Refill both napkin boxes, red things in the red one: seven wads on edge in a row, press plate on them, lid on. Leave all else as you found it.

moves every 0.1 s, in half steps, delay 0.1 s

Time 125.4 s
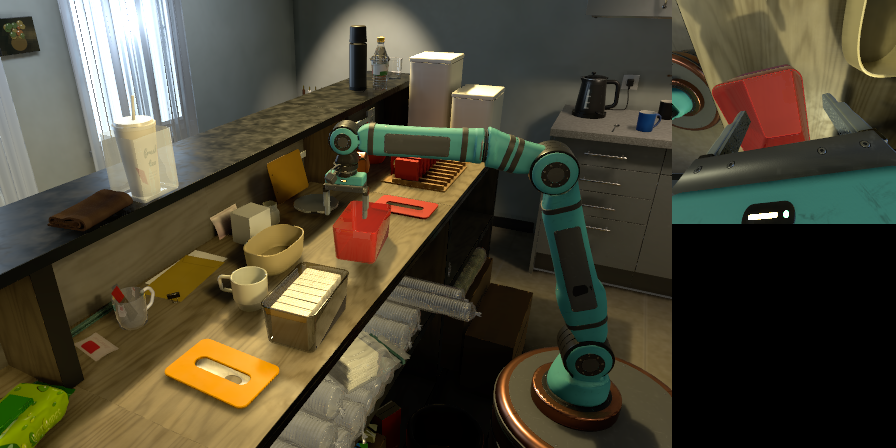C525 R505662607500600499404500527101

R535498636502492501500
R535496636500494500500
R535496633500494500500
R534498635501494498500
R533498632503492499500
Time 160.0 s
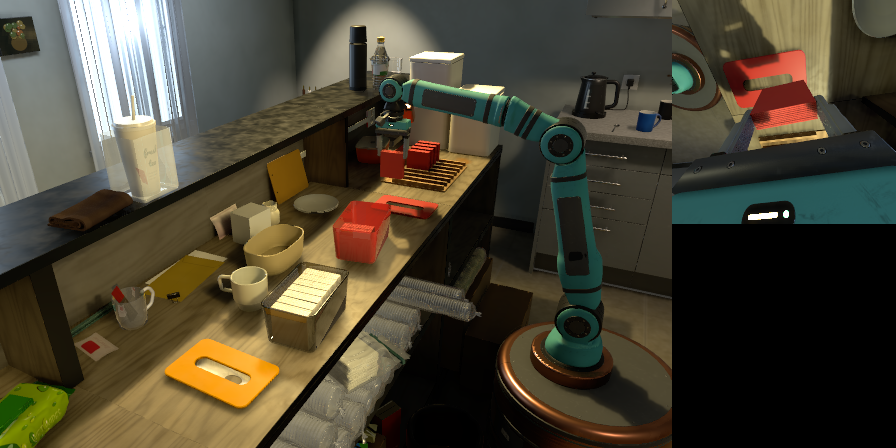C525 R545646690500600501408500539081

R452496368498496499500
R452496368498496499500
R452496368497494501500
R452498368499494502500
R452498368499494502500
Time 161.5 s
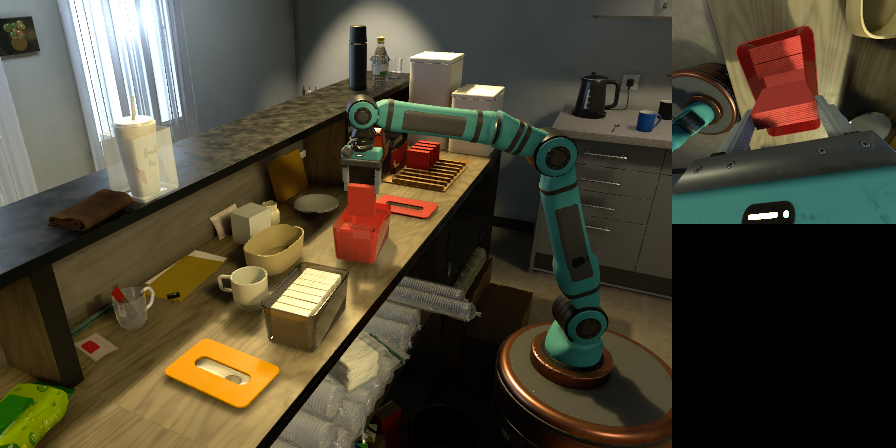C525 R516646612500600501404500529081

hold
hold
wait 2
R505496503
R507496505
hold
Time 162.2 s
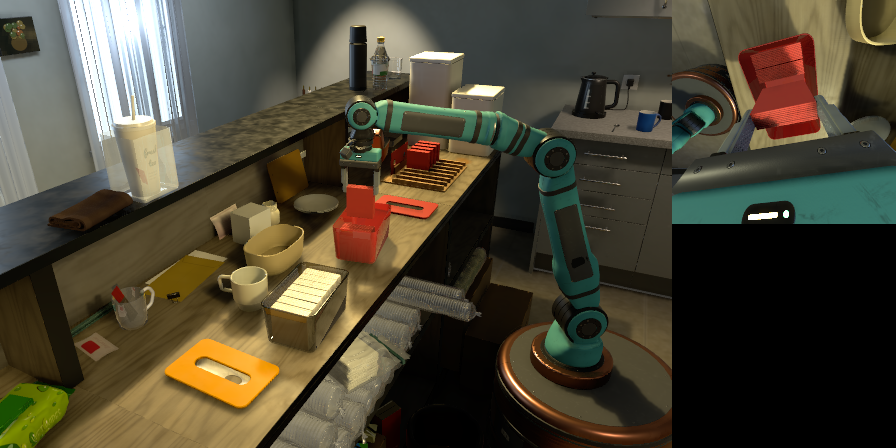C525 R515646611500600500404500529081

hold
R502498501
hold
R502500501
R503516499
R501540498
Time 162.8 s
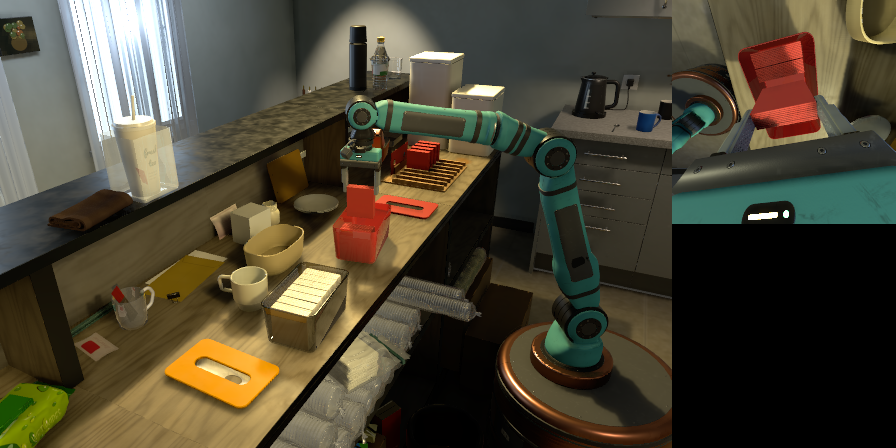C525 R515647611500600500404500529081

R502568497
R501588498
R503590499
R503580499
R504564498
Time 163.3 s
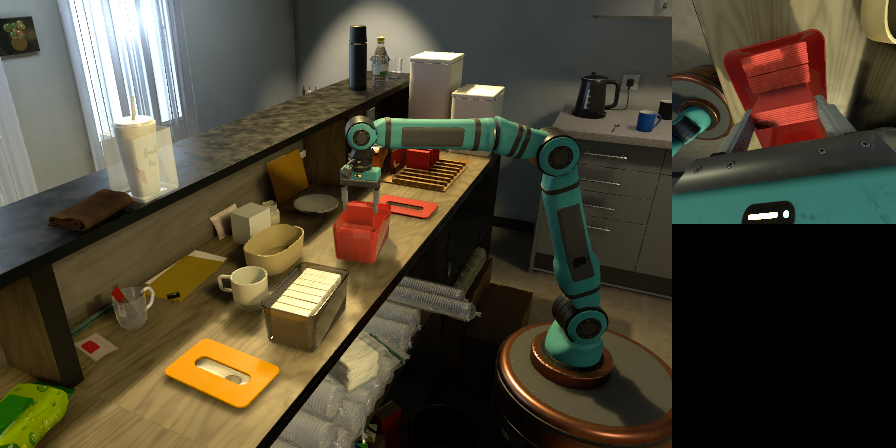C525 R515662611500600500404500529081

R502554497
R501544496
R501536496
R502522497
R504510498500500500516
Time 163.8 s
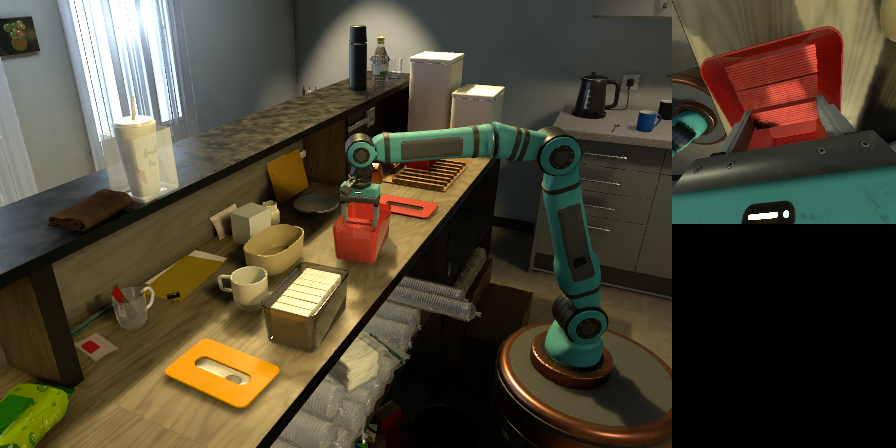C525 R515674610500600500404500529081

hold
hold
R502496501
R502496501
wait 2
R502470501
R503442502
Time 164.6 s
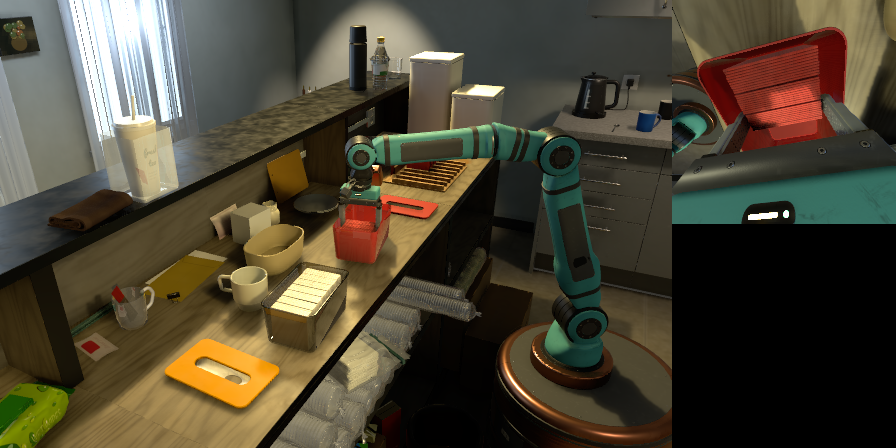C525 R515675609500600500404500529097

R508426513
R516432530
R527454562500502500500
R539476592500504500505
R547490615500506500500
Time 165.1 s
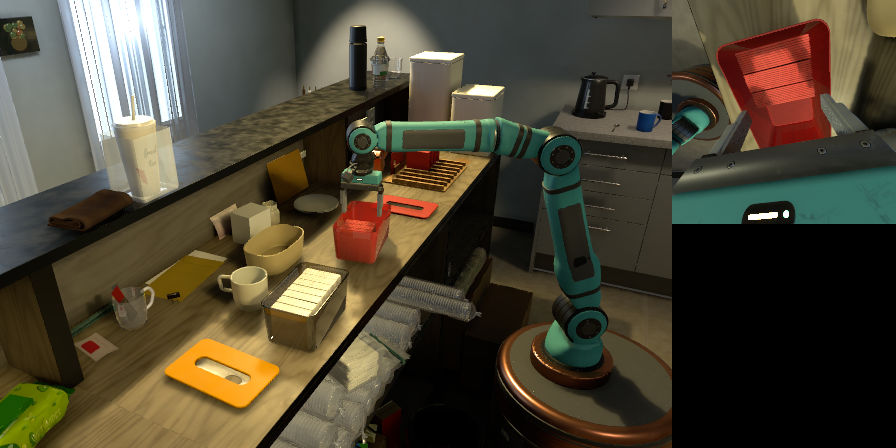C525 R517663614500600500404500529097

R552496625
R553496628500504500500
R554498629500504500500
R553498631502504501500
R553496631502504501500
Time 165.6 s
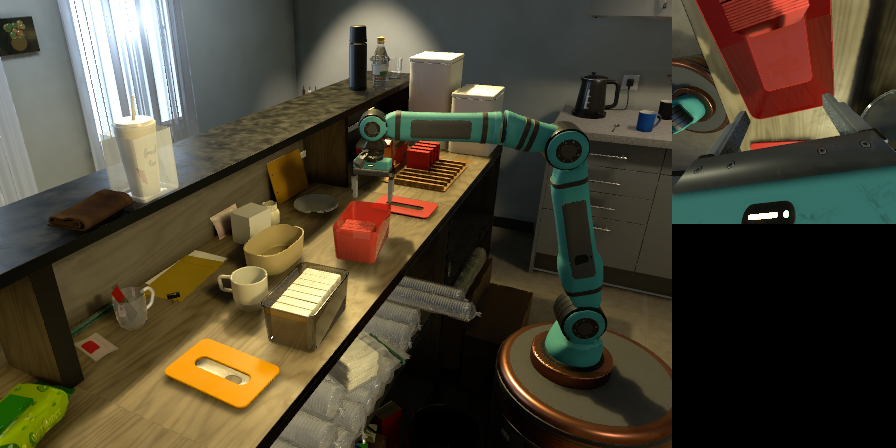C525 R526662639500600499405501533102

R553496631502504501500
R554498629
R554498629501504498500
R554498629501504498500
R554498629501506498500
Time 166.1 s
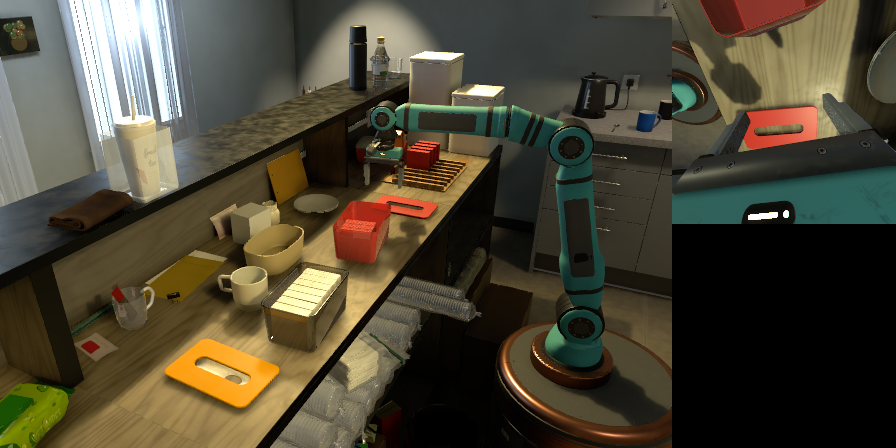C525 R537662667500600499406500535102

R554498629
R554498629502504501500
R553498628502504501500
R553498628
R553498628503504499500
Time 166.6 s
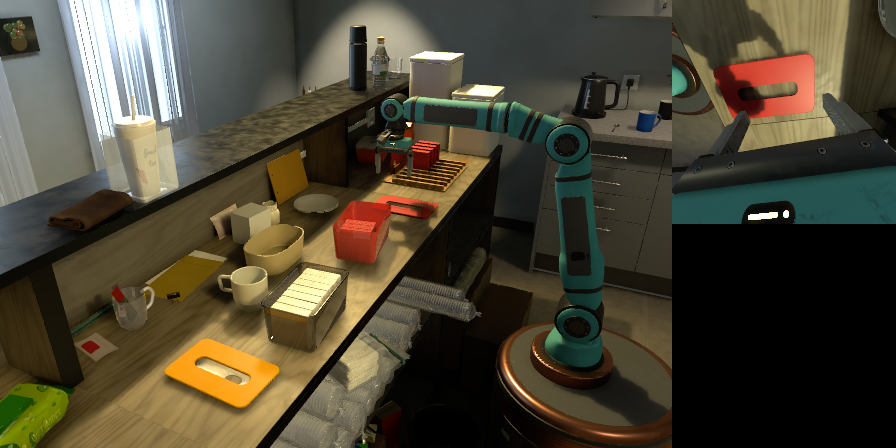C525 R548662694500600499408500538102

R552498630503504499500
R552498630501506498500
R553498628
R553496628501504498500
R553498628502504501500
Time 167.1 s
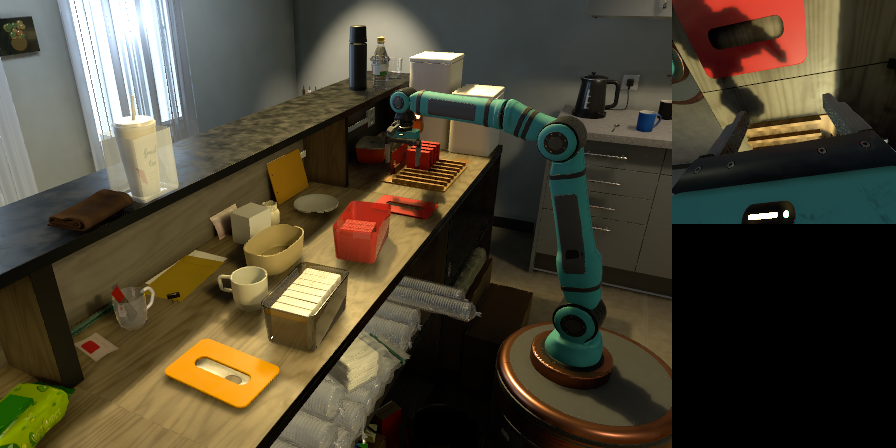C525 R559662722500600499409500541102

R553496628502504501500
R554498627502504501500
R552498625501504498500
R552498625501504498500
R551498627501504498500
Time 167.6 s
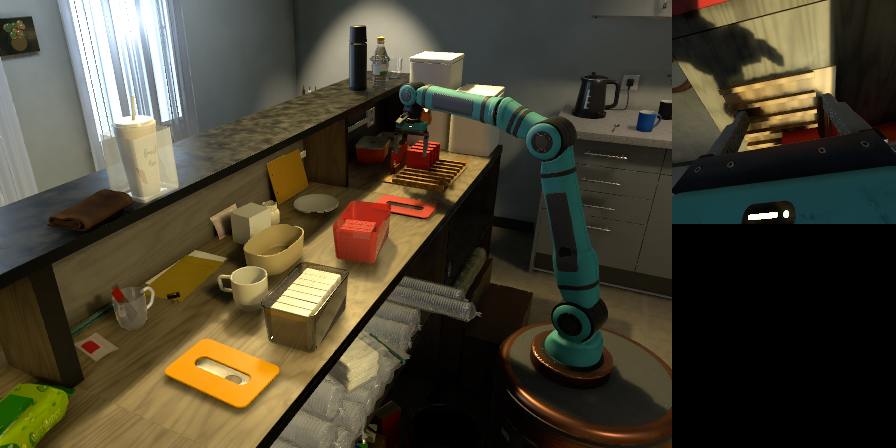C525 R570662750499600499410500544102

R551498624503504499500
R549498616503504499500
R540498593
R530498569500502500500
R517496539500502500500
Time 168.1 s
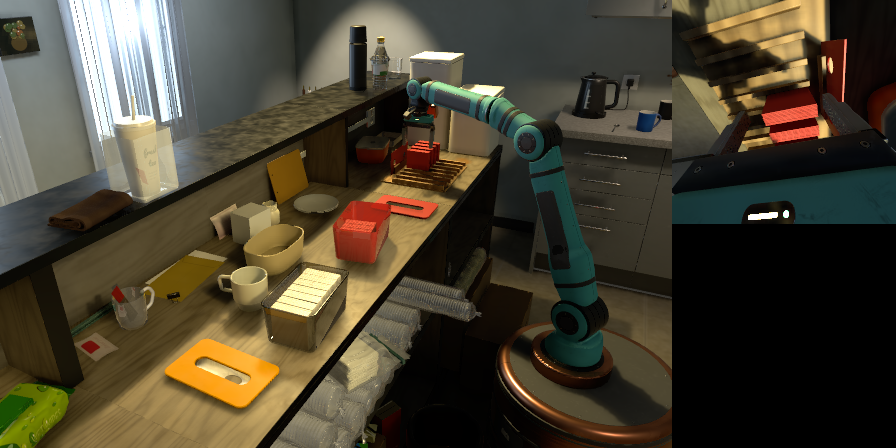C525 R580662776500600500411500546102

hold
hold
hold
hold
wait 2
R499498494
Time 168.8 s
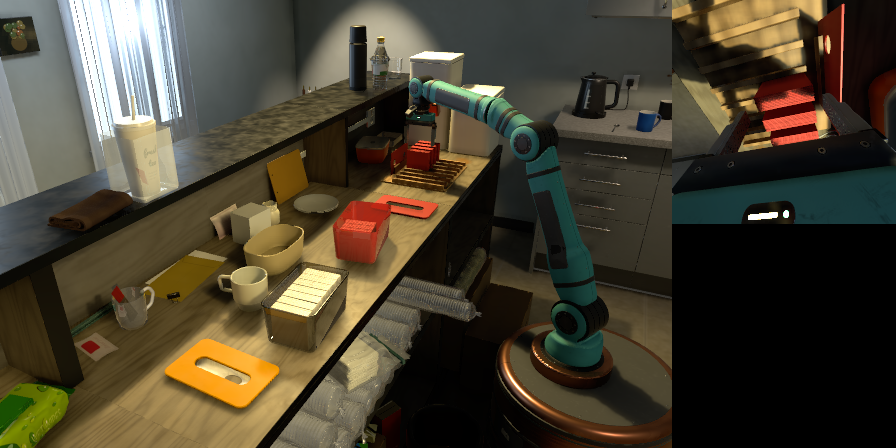C525 R582662781500600500412500547102

R497496493
hold
R501496496
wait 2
R502516497
R502536497
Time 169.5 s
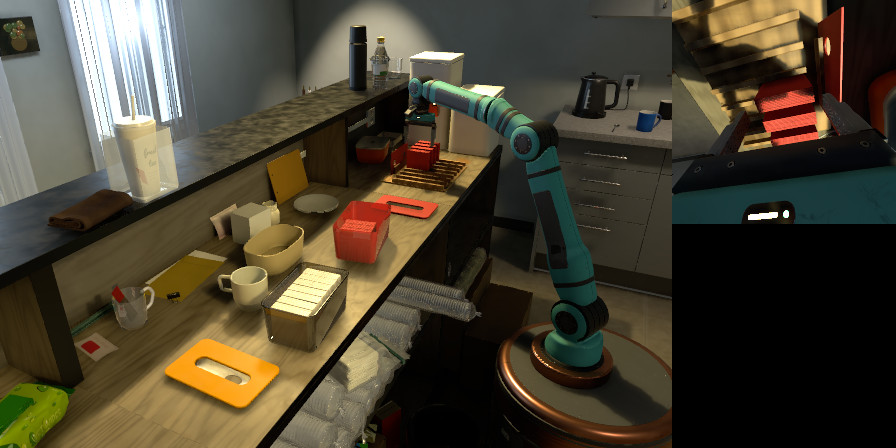C525 R582662780500600500412500547102

R501548498
R499546497
R499538497
R501528496
R502516497
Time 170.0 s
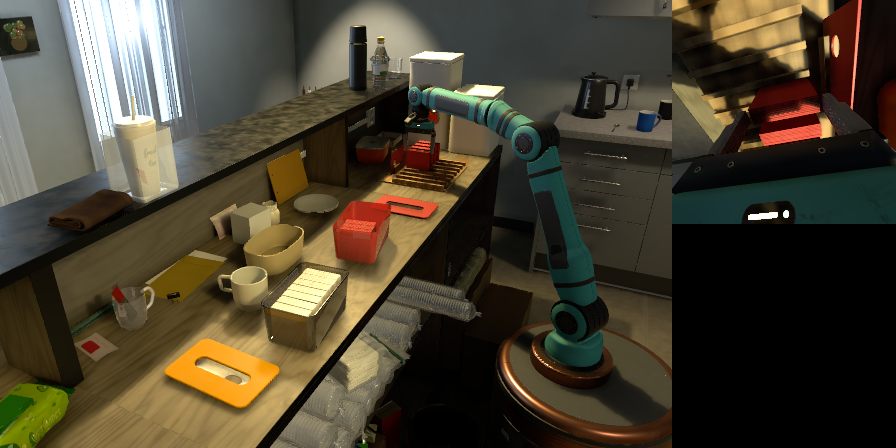C525 R582671780500600500412500547102

hold
hold
R501498498500500500483
hold
hold
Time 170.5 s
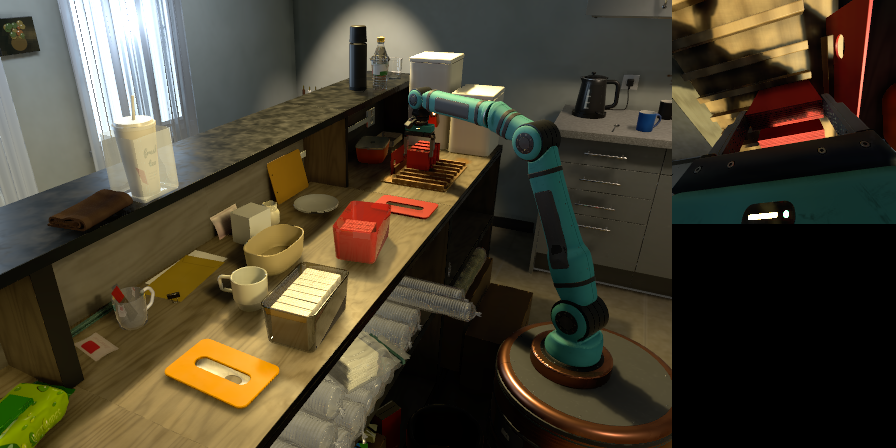C525 R582674780500600500412500547093

hold
hold
hold
R499498497502500501497
R499496497502500501496
R499496497500500500509
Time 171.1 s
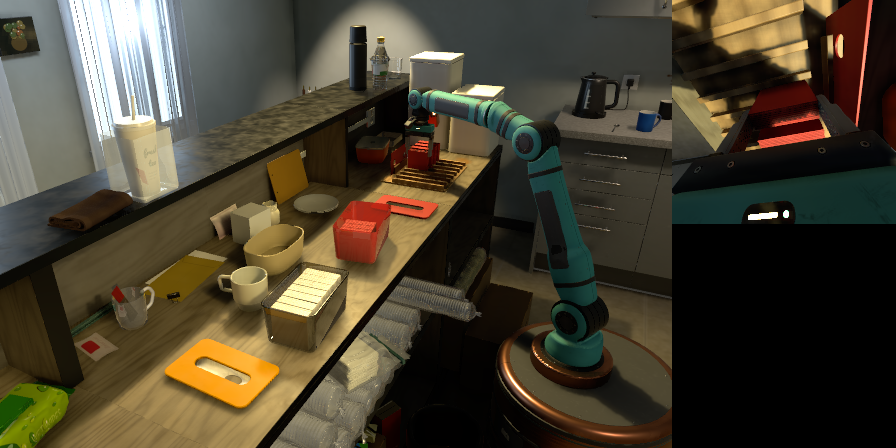C525 R582674780500600500412500547084

R501496496500500500497
R502482497
R502452497
R498424492
R492408483
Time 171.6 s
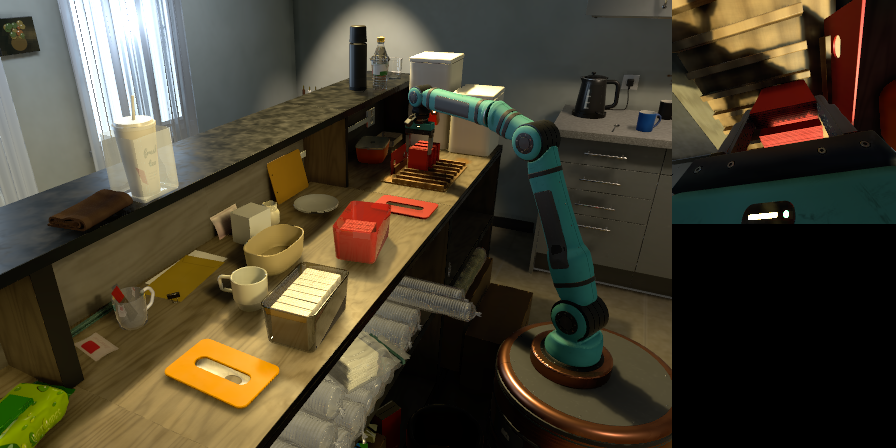C525 R582670780500600500412500547081

R479408459
R465414430
R454422405
R446430388
R446446381500498500500
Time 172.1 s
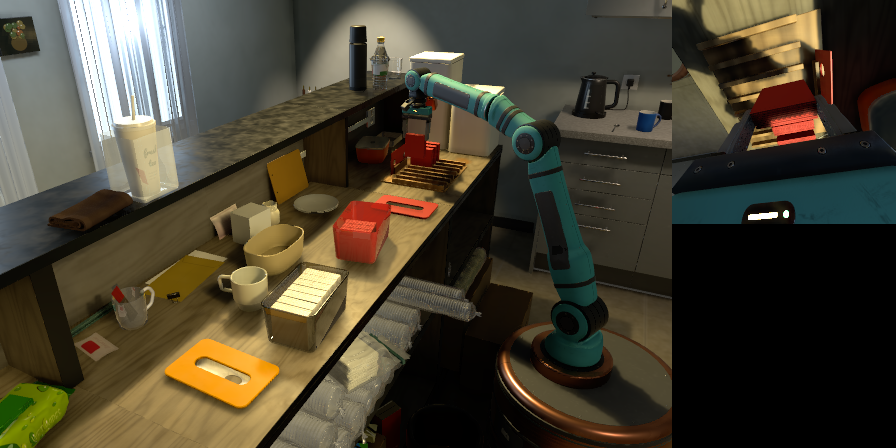C525 R576652769500600500412500547081

R446466373
R448482367500496500500
R449492363500494500500
R450496361
R450496361499494502500
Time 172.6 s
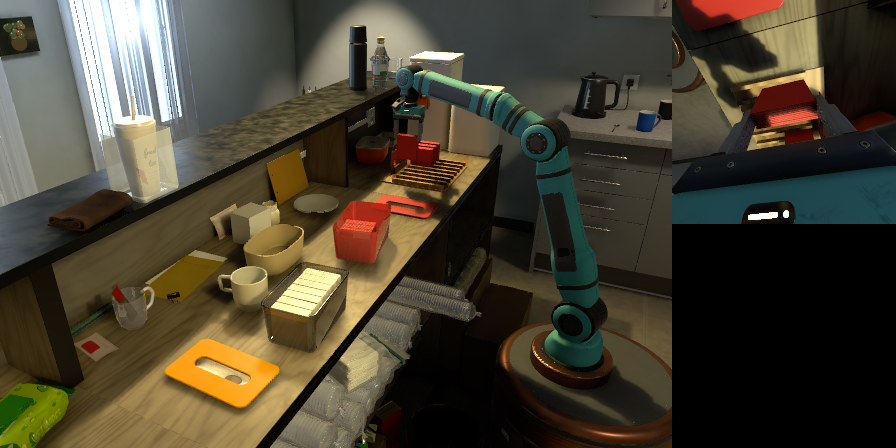C525 R564646742500600501410500545081

R450498364
R450496364499494502500
R449498363
R450496361500494500500
R449498363
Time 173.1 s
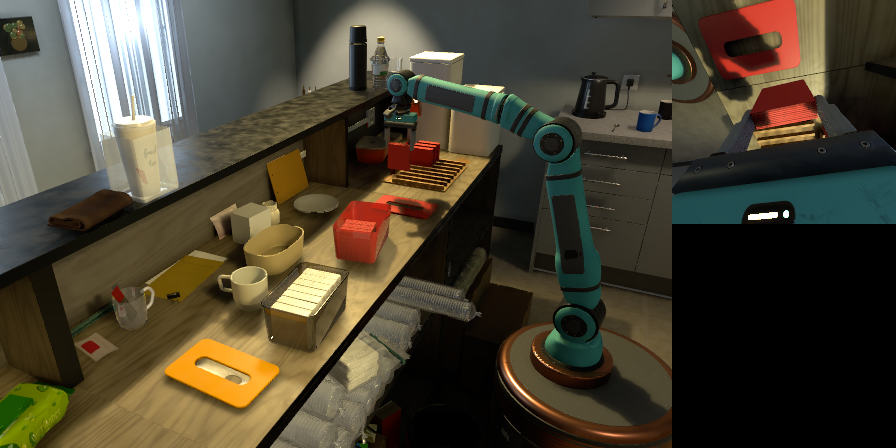C525 R553646713500600500409500542081

R451496362500494500500
R450498364497494501500
R450498364497494501500
R452498365
R452496365499496502500
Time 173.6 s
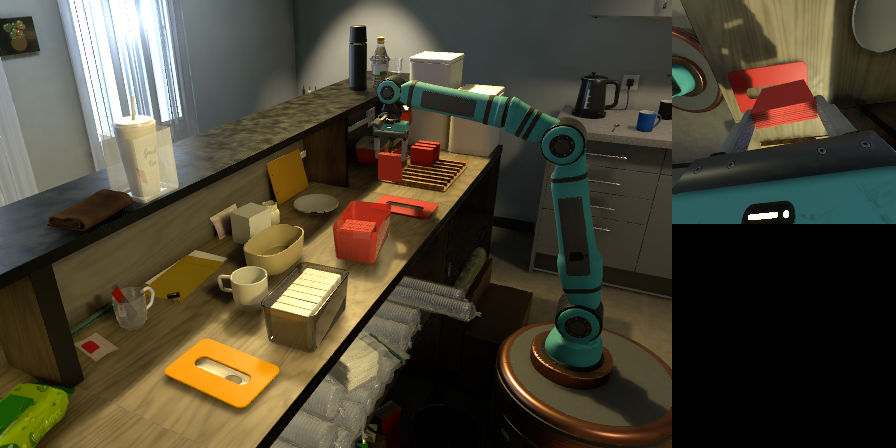C525 R542647684500600500407500538081

R450496364499494502500
R450496364
R450498364500494500500
R449498366
R451498367500494500500
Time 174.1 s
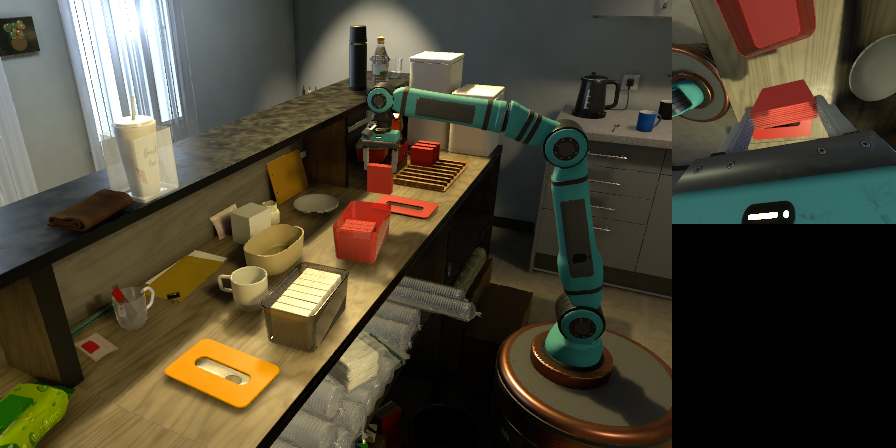C525 R532646655500600501406500535081

R451498367
R452498368497494501500
R452496368
R458498384497496501500
R468496408499496502500
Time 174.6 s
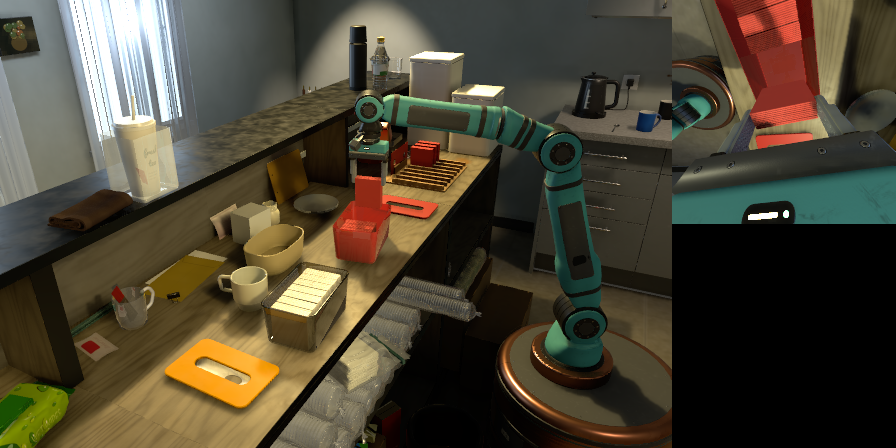C525 R521646627500600501405500531081

R479498442
R490496472
hold
hold
hold
hold
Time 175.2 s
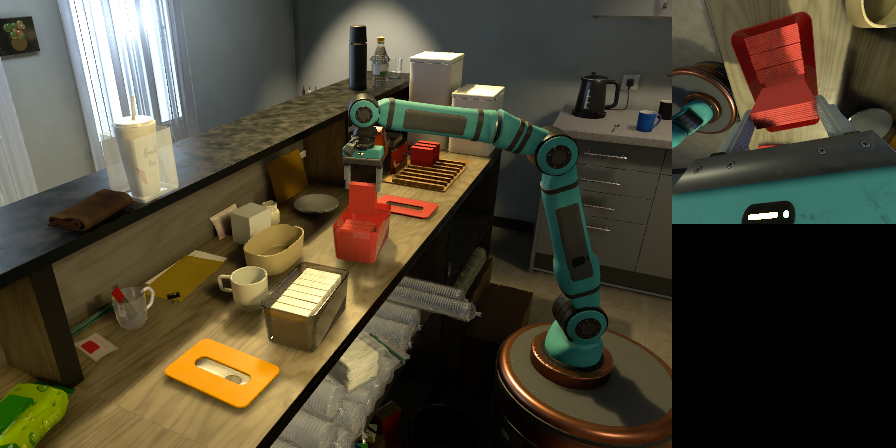C525 R517646617500600500405500530081

hold
R503498502
R505498503
hold
R505496503
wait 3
R504520501
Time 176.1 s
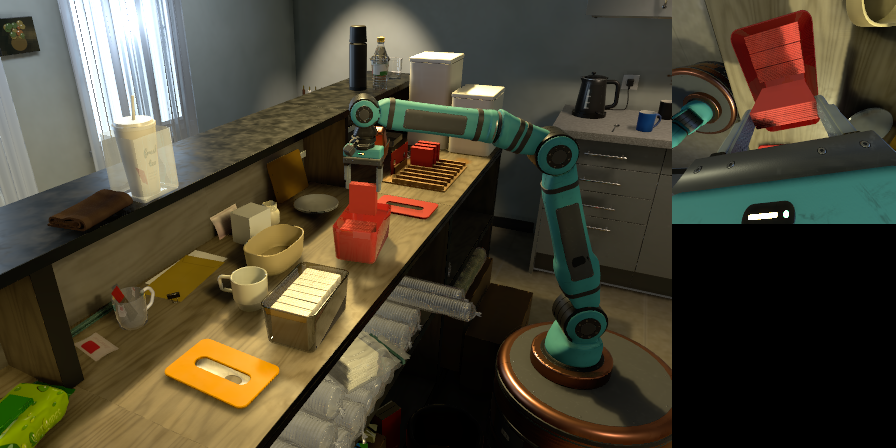C525 R517646617500600500405500530081

R503546499
R503576499
R503590499
R503588499
R503578499
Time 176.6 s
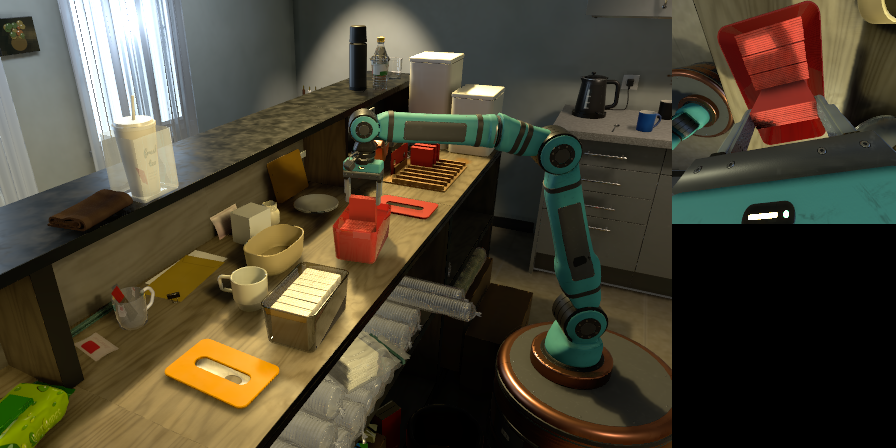C525 R517659617500600500405500530081

R501564498
R502552497
R501542496
R501532496
R502520497
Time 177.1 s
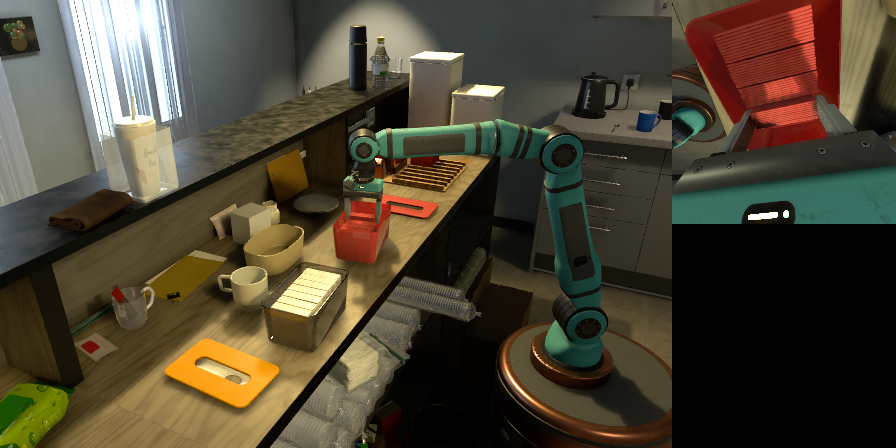C525 R517672617500600500405500530081

R503508499500500500515
hold
hold
hold
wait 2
R503468499
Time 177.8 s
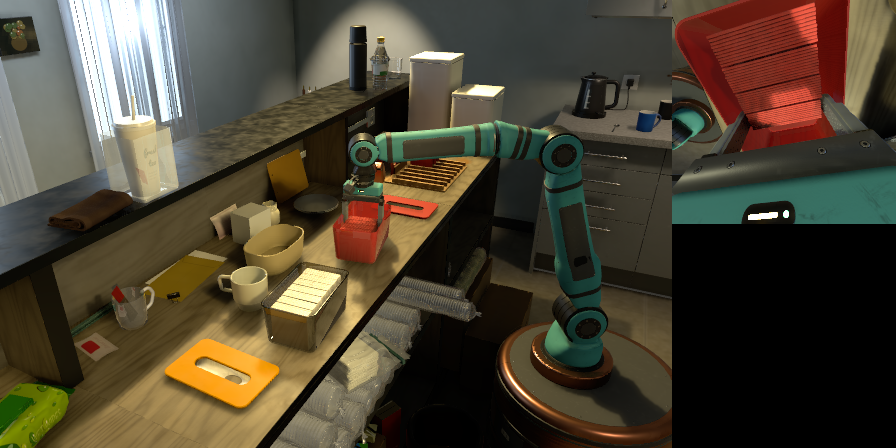C525 R517674616500600500405500530096

R503442502
R509426516
R516434533
R528456565500502500500
R540476593500504500505
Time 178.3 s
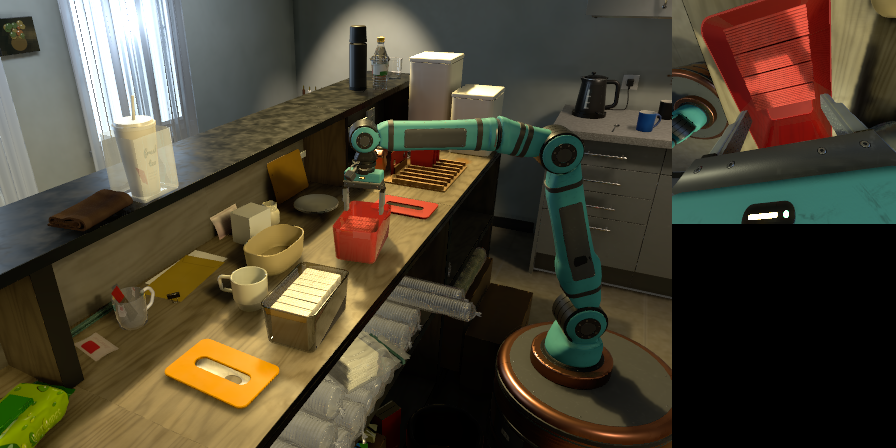C525 R518664619500600500405500530096

R551488617
R555494628500504500500
R556498631500504500500
R555498632500504500500
R557498633500504500500
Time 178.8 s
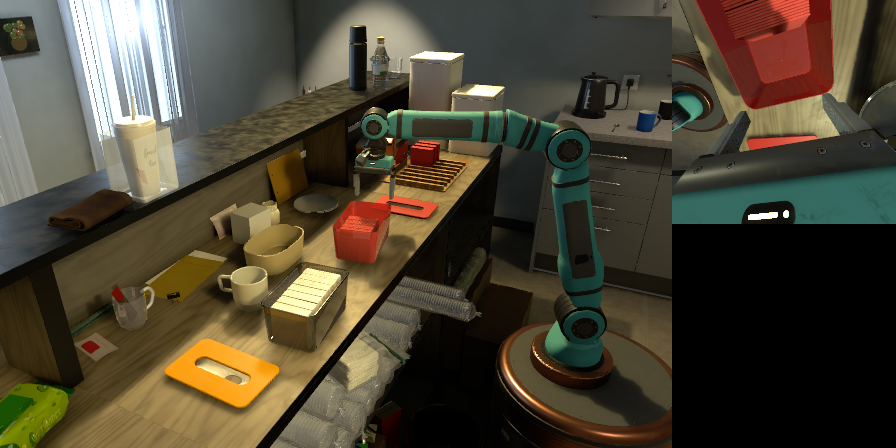C525 R528662644500600500405500533101

R557496633501504498500
R555498632503504499500
R556498631503504499500
R556498631502504501500
R558496632500504500500
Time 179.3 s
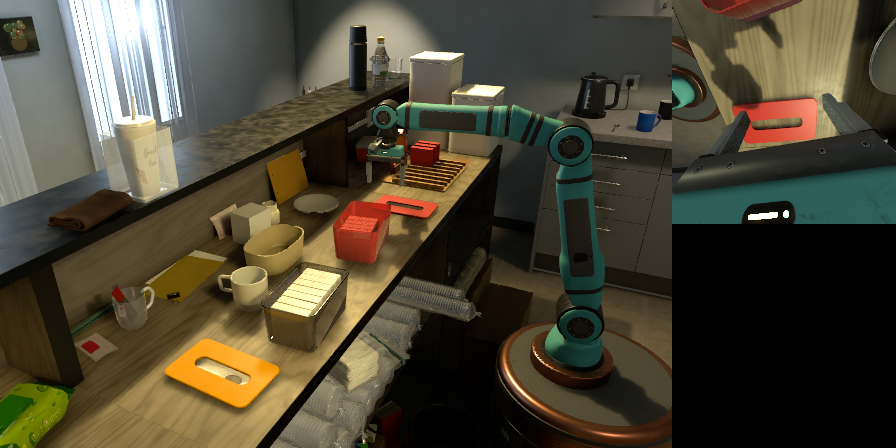C525 R539662672500600500406500535101

R556496631500504500500
R555498632501504498500
R555498632503504499500
R555498632503504499500
R556498631503506499500
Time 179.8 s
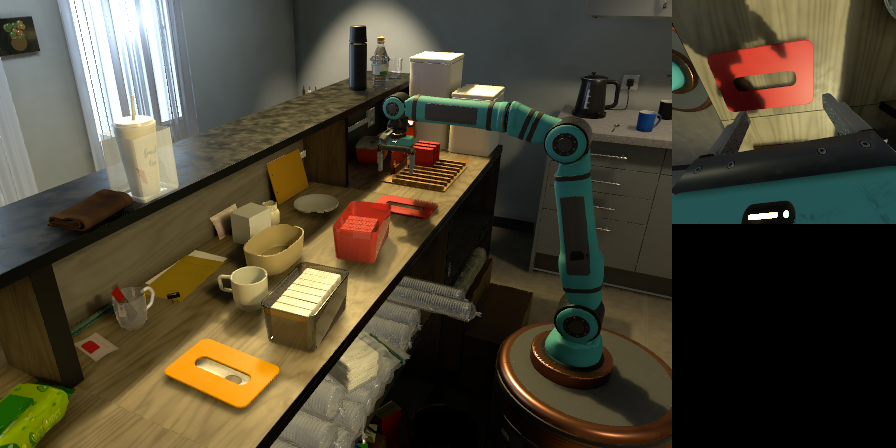C525 R551662700500600499407500538101

R554498629
R554498629500504500500
R554498629500504500500
R554498629
R554500629503504499500
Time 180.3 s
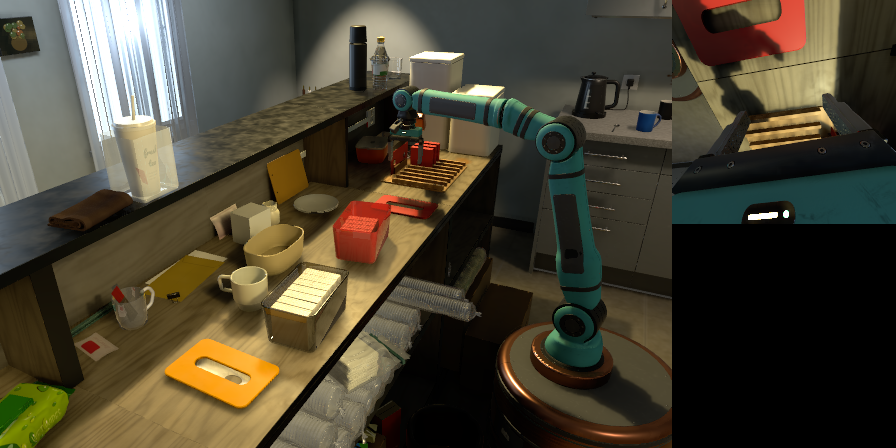C525 R562662728500600499409500541101

R554496629503504499500
R554498629
R554498629500504500500
R554498629500504500500
R554496629503506499500
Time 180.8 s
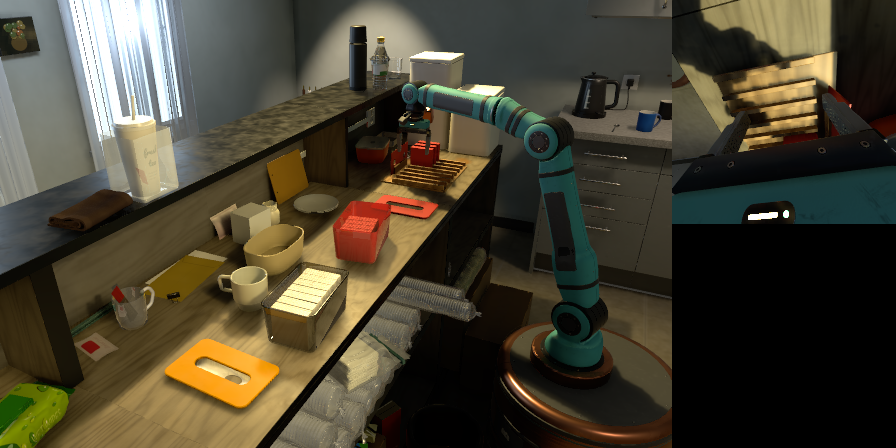C525 R573662756500600499410500543101

R554496629
R553498624503504499500
R549498619500504500500
R541498596
R531498572
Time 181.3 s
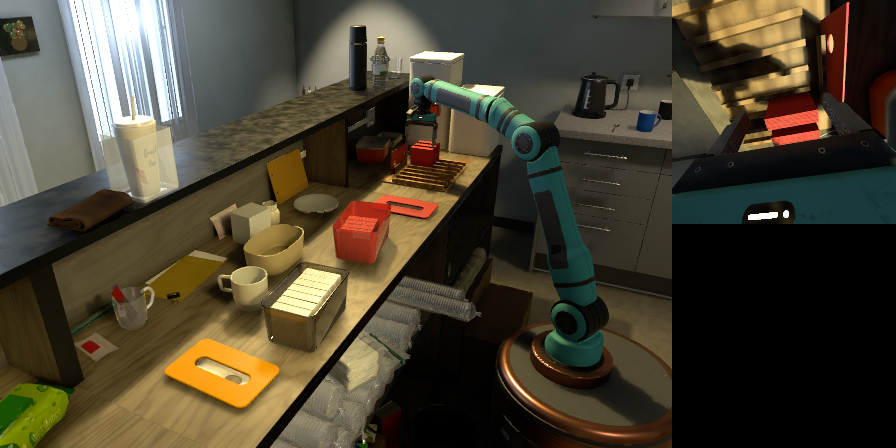C525 R584662783500600500411500546101

R518496537
R509496516
hold
hold
hold
hold
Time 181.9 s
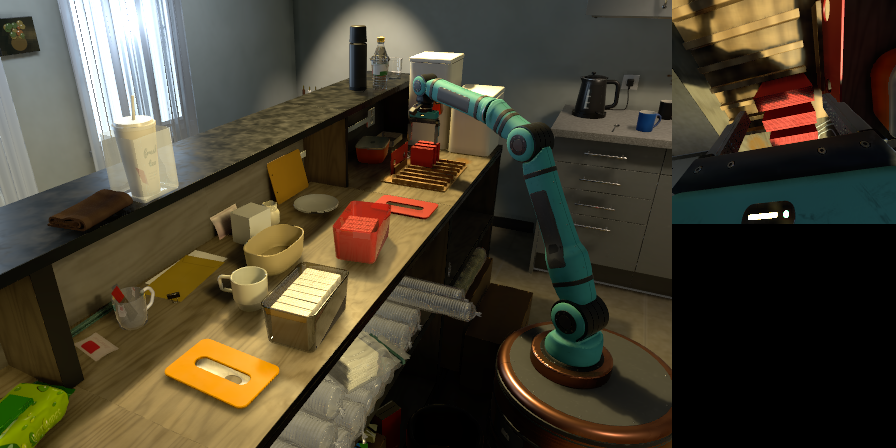C525 R587662791500600500411500546101

hold
R501496496
R500496493
R498496492
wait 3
R501516498
R501534498
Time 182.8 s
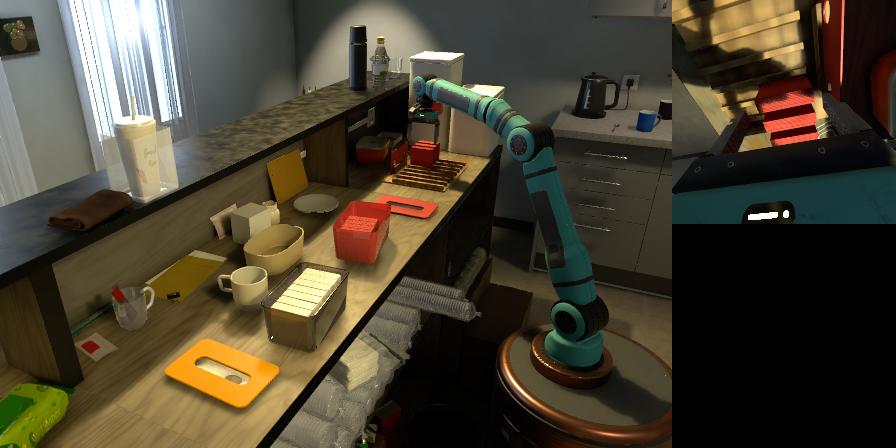C525 R587662790500600500411500546101

R499546497
R501546496
R501538496
R502530497
hold
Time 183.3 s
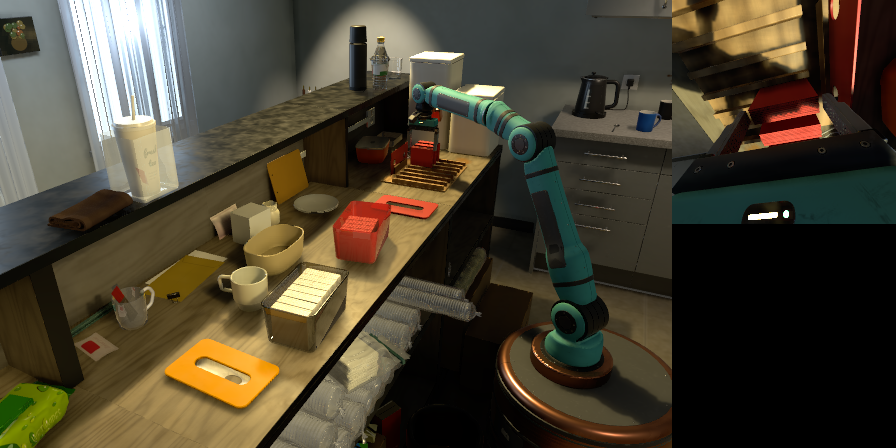C525 R587671790500600500411500546101

hold
hold
R501498496500500500483
hold
hold
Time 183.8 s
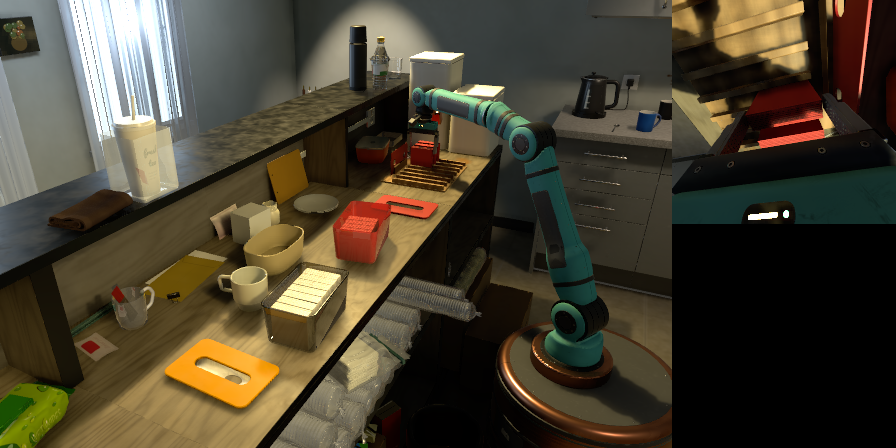C525 R587673790500600500411500546093

hold
R501498498
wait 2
R501498498500500500497
R501496498500500500496
R501496498503500499509
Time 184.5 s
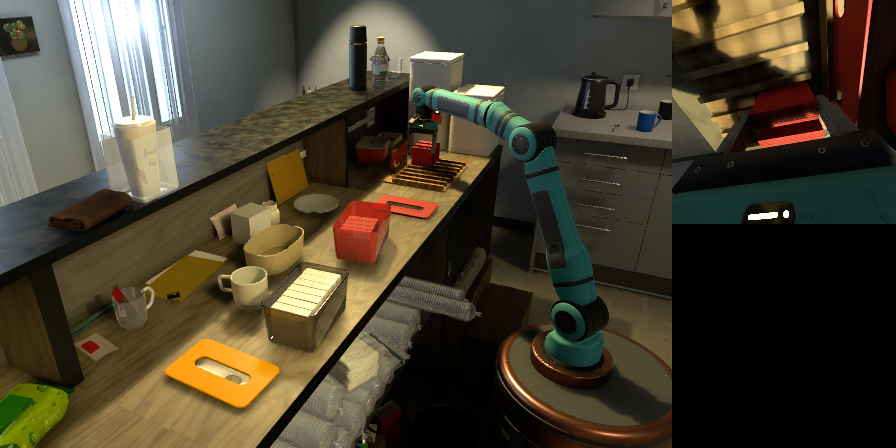C525 R587673790500600499411500546084

R499496497503500499497
R501482496
R501454496500500500500
R500428493
R496412485
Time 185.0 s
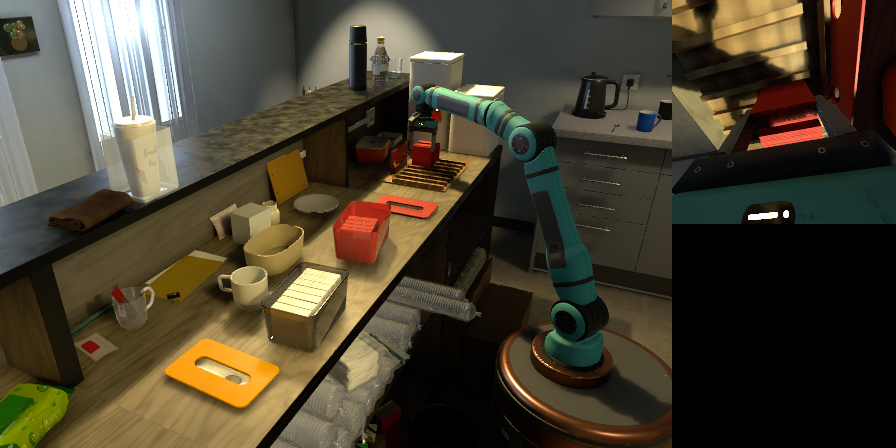C525 R587670790500600500411500546081

R483414464
R468424437
R455434411
R446436395
R444442387
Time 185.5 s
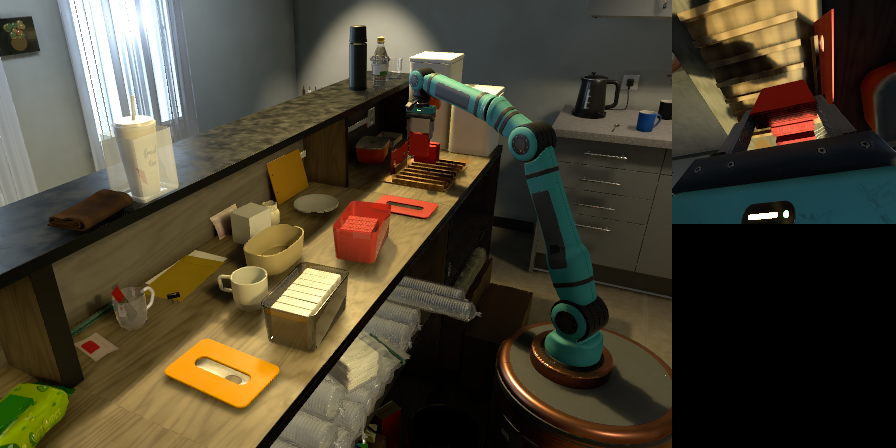C525 R581654779500600500411500546081

R445454382
R447468376499498502500
R448482370499496502500
R450490368
R451496367500496500500
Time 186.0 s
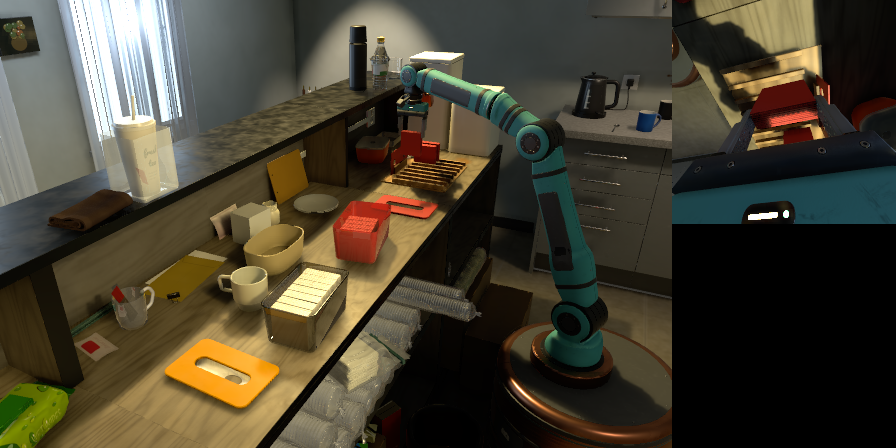C525 R569646754500600500411500545081

R451498370500494500500
R451498367
R451496370500494500500
R451496367
R451496370499496502500
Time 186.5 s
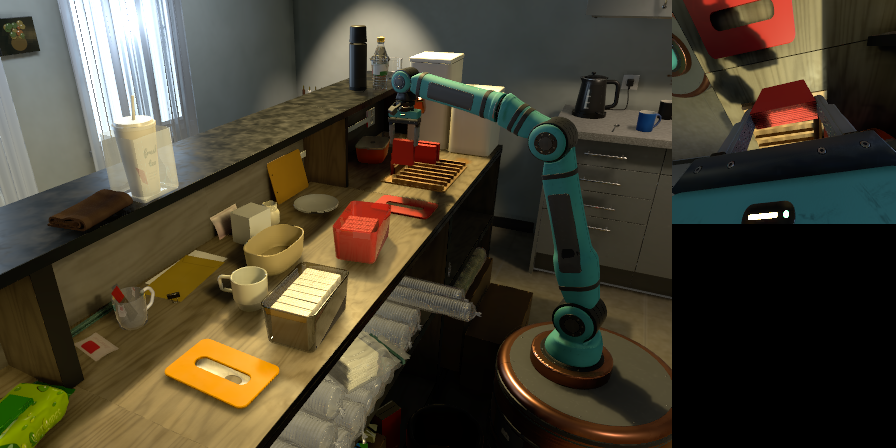C525 R559646726500600501409500542081

R452498368499496502500
R451498370499494502500
R452496368498494499500
R451496370498494499500
R451498370
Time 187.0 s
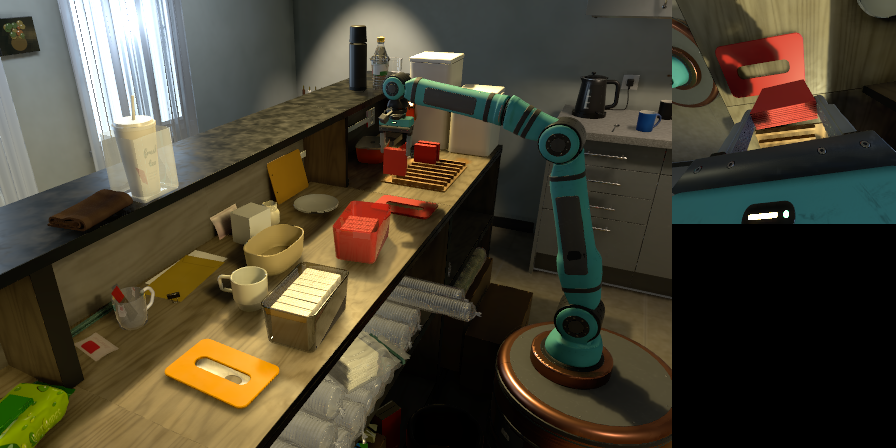C525 R548646699500600500408500539081

R451498370499496502500
R451498370499496502500
R451496370499494502500
R451496370
R451496370499494502500
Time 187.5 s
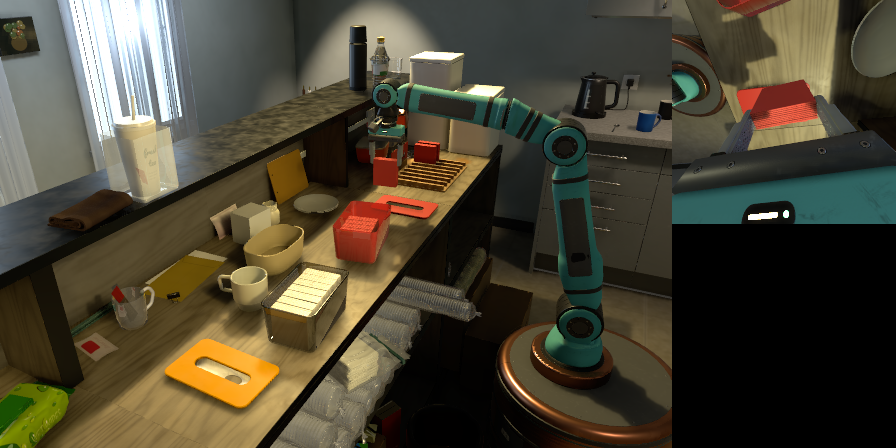C525 R538646671500600500407500536081

R451498370
R453498371500494500500
R453498371
R453498373498494499500
R454498376
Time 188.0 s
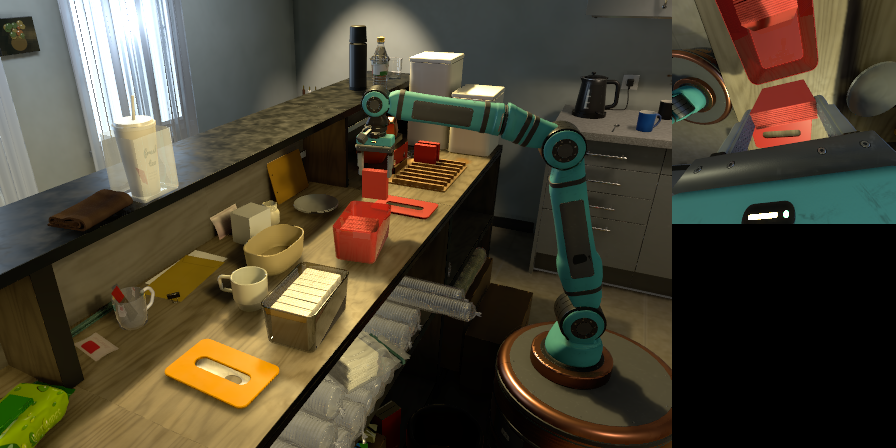C525 R527646643500600501405500533081

R458498391497496501500
R469498414
R481496443499498502500
hold
hold
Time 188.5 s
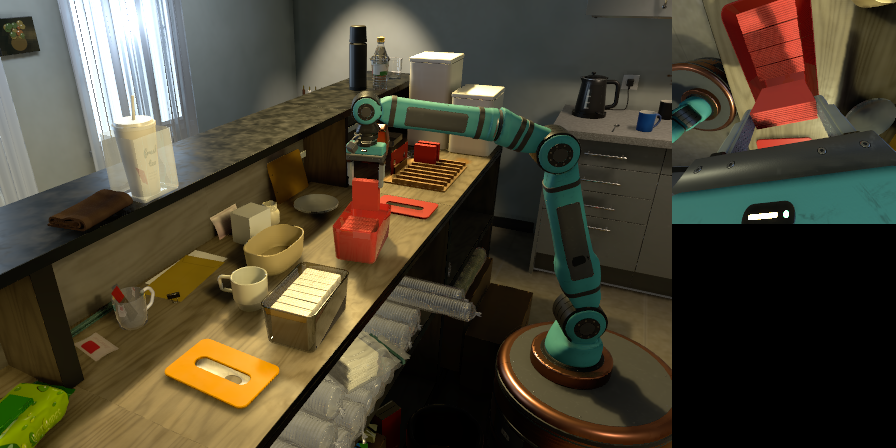C525 R519646624500600501405500530081

hold
hold
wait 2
R505496503
R505496506
hold
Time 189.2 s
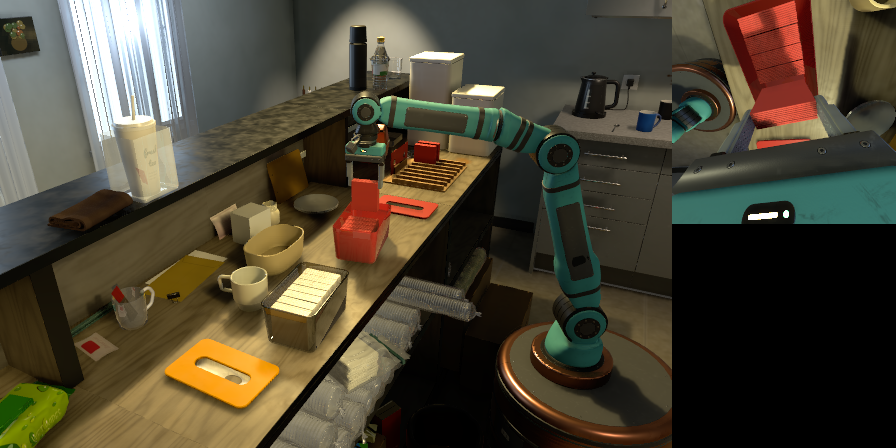C525 R519646624500600500405500530081

hold
hold
R503502499
R503522499
R503546499
R504574501
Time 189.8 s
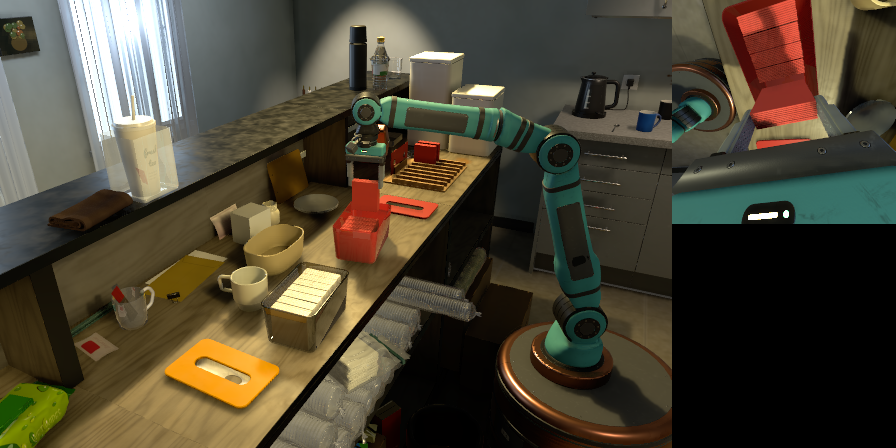C525 R519647624500600500405500530081

R504590501
R504588501
R503578499
R501562498
R501552496
